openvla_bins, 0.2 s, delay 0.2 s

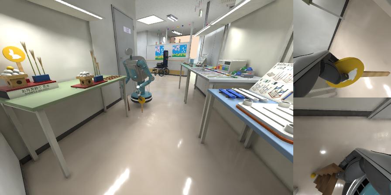R -453 -38 2209, 30 85 -42, -18 49 85, 7, tips 13 32 125, 20 53 126, 3 55 126. L -88 38 1819, 47 86 18, 27 -34 90, 4, tips 15 -35 124, 21 -53 126, 5 -54 125. Base. Camera 1036, -1 -93 -37

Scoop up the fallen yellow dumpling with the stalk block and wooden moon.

128 128 128 128 128 128 0 128 128 128 128 128 128 128 128 128 128 128 128 128 128 128 0 128 128 128 128 128 128 128 128 128 132 135 128
